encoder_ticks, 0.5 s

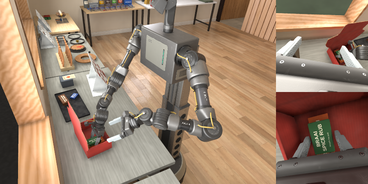R joints 36 -5 -50 50 -20 -62 67, 597 -12 46, 34 0 -94, 0 -100 0, 68. L joints 27 51 -31 119 -36 -31 72, 584 251 355, 76 -45 -46, -51 -86 0, 110. Torso joints 924. Base. Camera 885 946 1125, -45 -68 -57, -84 54 3
2460,1996,1484,2612,1821,1340,2811,68,2351,2630,1697,3398,1636,1692,2865,110,924,0,0,2048

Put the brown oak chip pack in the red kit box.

2421,2106,1412,2942,1866,1196,2872,68,2351,2630,1697,3396,1636,1693,2864,110,924,0,0,2048
